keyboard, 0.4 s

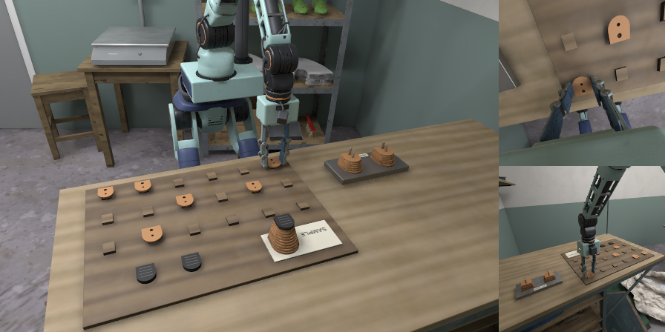R 82 550 856, 0 100 0, -94 0 -34, 42. Base. Camera 1407, 1 56 83, 100 -2 0

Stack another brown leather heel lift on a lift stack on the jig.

> d5 r44 w1 x8
